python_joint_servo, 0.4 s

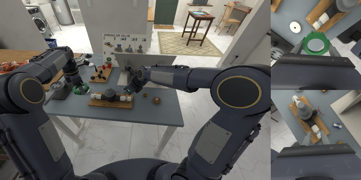R joints -31 24 -9 100 2 34 149, 503 -3 134, 36 42 -83, 76 -65 0, 33. L joints -16 33 -26 69 -6 80 117, 542 279 145, 0 0 -100, -85 -53 0, 83. Torso joints 390. Base. Head -6 46. Camera 53 -7 605, 69 -7 -72, -10 -100 0
right.servo_j([-0.538, 0.421, -0.156, 1.752, 0.036, 0.589, 2.595])
right.gripper.move(0.033)
left.servo_j([-0.285, 0.568, -0.461, 1.197, -0.108, 1.388, 2.037])
left.gripper.move(0.083)
torso.move(0.390)
base.move(0.000, 0.000, 0.000)
head.move(-0.099, 0.799)

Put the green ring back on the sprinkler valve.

right.servo_j([-0.367, 0.302, -0.201, 1.927, 0.089, 0.488, 2.456])
left.servo_j([-0.462, 0.608, -0.437, 1.145, -0.104, 1.469, 2.230])
left.gripper.move(0.071)
